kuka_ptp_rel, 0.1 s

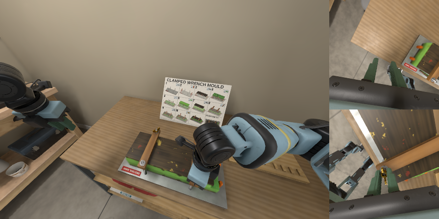R joints 94 34 -84 136 82 -97 41, 298 -110 152, 0 0 -100, 86 -51 0, 15. L joints 98 74 -64 121 87 -97 46, 425 367 269, 21 0 -98, 1 -100 0, 30. Torso joints 472. Base. Head 0 40. Camera 154 0 582, 77 0 -64, 0 -100 0

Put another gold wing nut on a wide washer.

R: PTP_REL {A1 -0.38, A2 0.02, A3 -0.35, A4 -0.09, A5 -0.63, A6 0.20, A7 -0.11}
R: GRIP(0.0)
